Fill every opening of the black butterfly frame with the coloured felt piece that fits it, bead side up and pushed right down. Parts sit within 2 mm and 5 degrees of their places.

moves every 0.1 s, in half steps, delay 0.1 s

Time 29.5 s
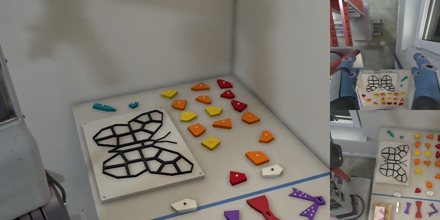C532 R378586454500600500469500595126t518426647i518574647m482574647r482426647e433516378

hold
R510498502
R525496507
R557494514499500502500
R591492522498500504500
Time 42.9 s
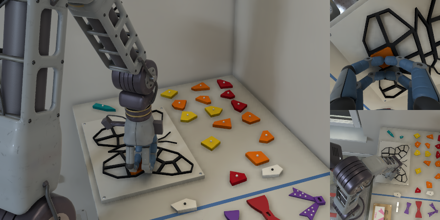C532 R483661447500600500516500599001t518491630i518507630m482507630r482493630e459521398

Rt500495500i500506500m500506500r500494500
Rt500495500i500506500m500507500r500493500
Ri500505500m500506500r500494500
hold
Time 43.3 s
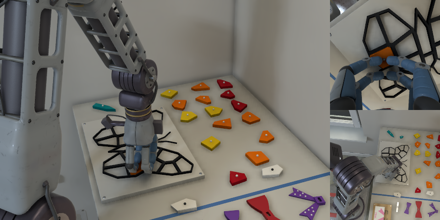C532 R483661447500600500516500599010t518486630i518512630m482512630r482488630e459521398

hold
R502490510
R505478524
R511476559
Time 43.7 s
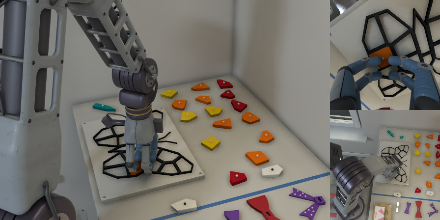C532 R483659449500600500516500599014t518485630i518515630m482515630r482485630e458521397

R520484596500502500500
R526494622
R529498630500502500500
R528502632500502500500
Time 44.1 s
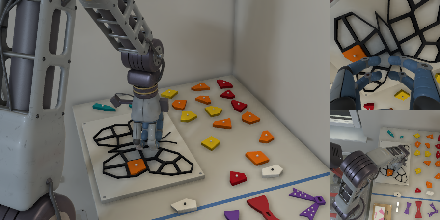C532 R487656468500600500517500599014t518485630i518515630m482515630r482485630e460525406

R528502632500504500500
R529500630
R529500630
R528500632503502499500
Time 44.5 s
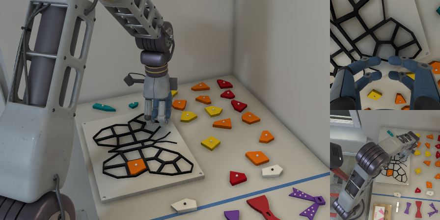C532 R493656494500600499518501598014t518485630i518515630m482515630r482485630e465535423

R530502633503504499500
R530500633
R528502632502502501500
R527504625502502501500
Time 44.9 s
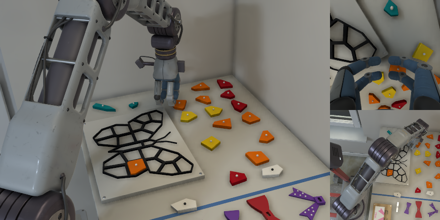C532 R499656521500600499520501598014t518485630i518515630m482515630r482485630e470550439

R525508613
R519514582
R511518550
R506512522
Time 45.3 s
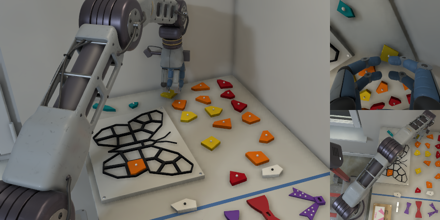C532 R503659541499600499521501598014t518485630i518515630m482515630r482485630e474574455

hold
hold
hold
hold
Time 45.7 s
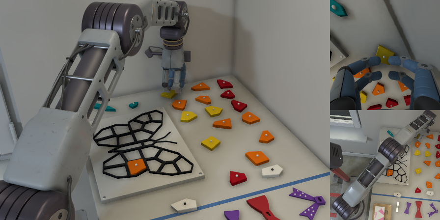C532 R503660542500600500521500598014t518485630i518515630m482515630r482485630e474575455

R500508500t500504500i500497500m500497500r500503500
R503516499t500506500i500495500m500496500r500504500
R503522499m500496500r500504500
R502516501t500504500i500495500m500495500r500505500
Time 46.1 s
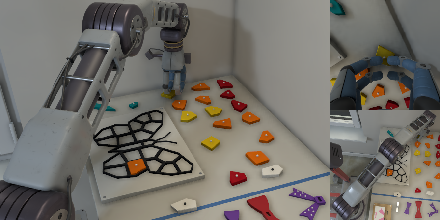C532 R504662542500600500521500598006t518489630i518512631m482512630r482488630e474576455

R499510502t500503500i500495500m500495500r500505500
Rt500503500i500495500
Rt500498500i500501500m500495500r500505500
Rt500501499i500497498m500498499r500502499
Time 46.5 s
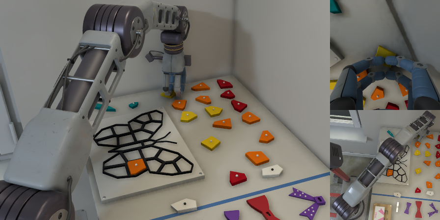C532 R504663542500600500521500598000t518492631i518508631m482507630r482493630e474577456

Rt500502498i500495496m500496497r500504497
Ri500495497
Rt500504498i500494497m500496497r500504497
R500492500m500496498r500504498
R500476500
R494458484501496498500
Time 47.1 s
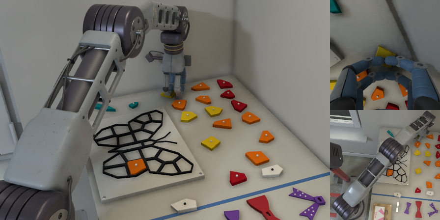C532 R504663542500600500521500598000t518492630i518508630m482506629r482494629e474577456

R481448457500490500500
R464452428500476500500
R455474407500462500500
R448492395500452500500
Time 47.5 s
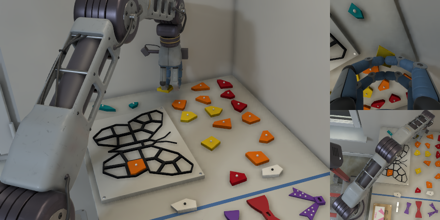C532 R500655535500600500514500599000t518492630i518508630m482506630r482494630e471564449

R446500392498450499500
R444500393497448501500
R444500393497448501500
R446500392499450502500
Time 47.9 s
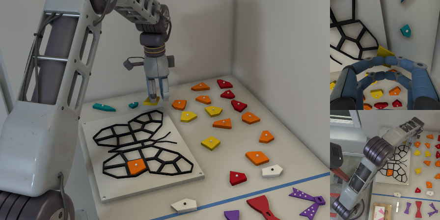C532 R489653514501600501479500598000t518492630i518508630m482506630r482494630e465544435

R444500393500450500500
R447504396498456499500
R450508404498464499500
R463514423497478501500
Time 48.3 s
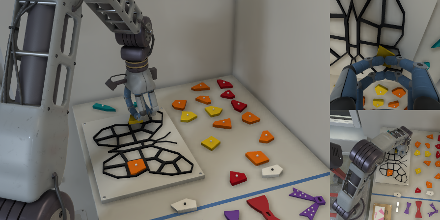C532 R478654492501600501448500585000t518492630i518508630m482506630r482494630e458532421

R478520451
R490520478
hold
R498502499500500500500
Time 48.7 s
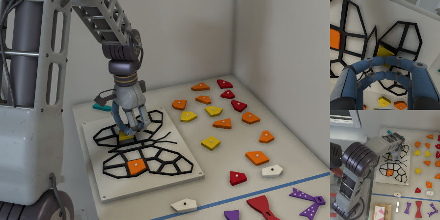C532 R473657481500600500440500580000t518492630i518508630m482506630r482494630e456529415

hold
R500500500
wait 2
R502502501
R501506503
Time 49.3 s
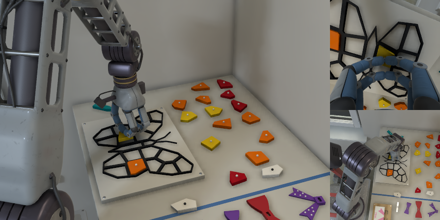C532 R473658481500600500440500580000t518492630i518508630m482506630r482494630e456529415

R501512503
R500514500
R500514500
R500512500
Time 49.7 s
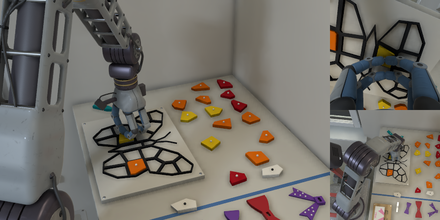C532 R473660481500600500440500580000t518492630i518508630m482506630r482494630e456530417

hold
hold
R500500500t500502499i500495498m500497498r500503498
R500498500t500501500i500498500m500499500r500501500
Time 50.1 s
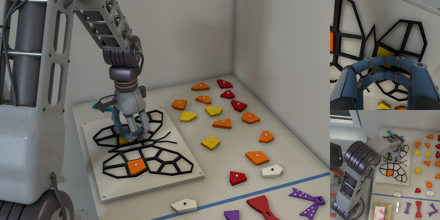C532 R473661481500600500440500580000t518492630i518508630m482506630r482494630e456530418

Rt500499500i500501500m500501500r500499500
hold
Rt500499500m500501500r500499500
Rt500497500i500503500m500503500r500497500
Rt500494500i500507500m500507500r500493500
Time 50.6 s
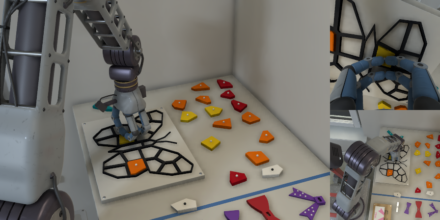C532 R473661481500600500440500580001t518491630i518508630m482508630r482493630e456530418

hold
hold
R500488511m500502501r500498501
R499476528500496500500r500499501
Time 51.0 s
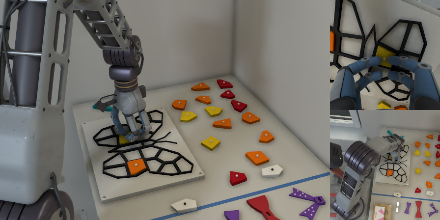C532 R473661481500600500440500580013t518485630i518514630m482514630r482486630e456530417

R499476563500474500500t500500501
R496486594500450500500
R494496615500430500500
R490498618500420500500
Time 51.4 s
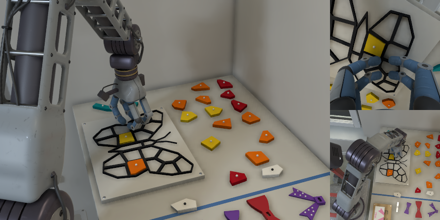C532 R473657492500600500427500568014t518485631i518515630m482515631r482485631e456533422

R491500616500414500500
R490502613500416500500
R490506609502422501500
R491510601502434501500
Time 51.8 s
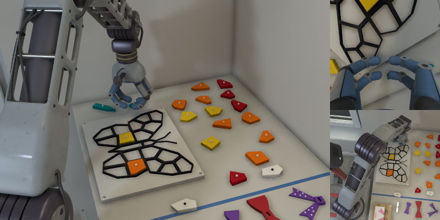C532 R471656516500600499402500518014t518485631i518515630m482515631r482485631e456544437

R497516573502460501500
R499520543500484500500
R499514517
R499506506
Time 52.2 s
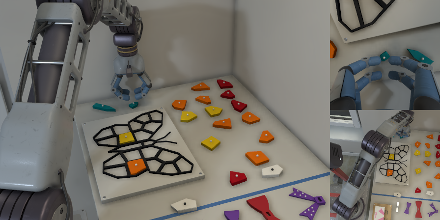C532 R470659531500600499401500487014t518485631i518515630m482515631r482485631e456556447

hold
hold
hold
R500508500t500504500i500497501m500496500r500504500
R500516500t500505500i500495501m500495500r500505500
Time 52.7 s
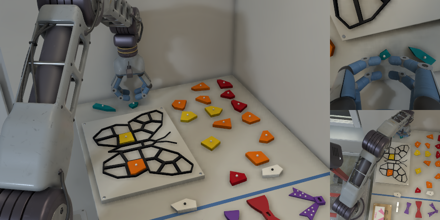C532 R470660532500600500401500487014t518485631i518515630m482515631r482485631e456557448

R501522498t500505500i500495500m500495500r500505500
R501518498t500504500i500494500m500495500r500505500
Rt500504500i500494500m500495500r500505500
Rt500504500i500495500m500495500r500505500
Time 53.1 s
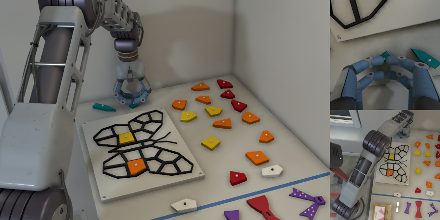C532 R470663532500600500401500487002t518491631i518509631m482509631r482491631e456558449

Rt500500499i500498499m500498499r500502499
Rt500502497i500495496m500496497r500504497
Rm500496496r500504496
Rt500504498i500494497m500494497r500506497
